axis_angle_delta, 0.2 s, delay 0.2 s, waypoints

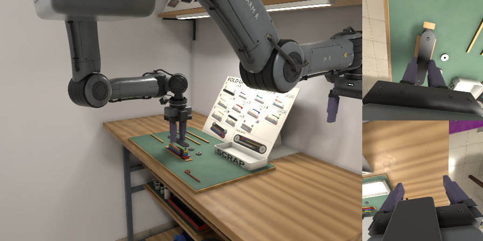R 637 -194 224, 0 0 -100, 0 -100 0, 94. L 368 289 79, -1 0 -100, 100 0 -1, 28. Base. Camera -161 -628 452, 49 83 -28, 86 -51 0

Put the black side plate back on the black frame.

right position: 0.0 0.0 0.0
left position: 0.1 0.2 -0.2; rotation: 0.61 -0.79 0.07 0.4; gripper: 2.3
base: 0.0 0.1 0.0
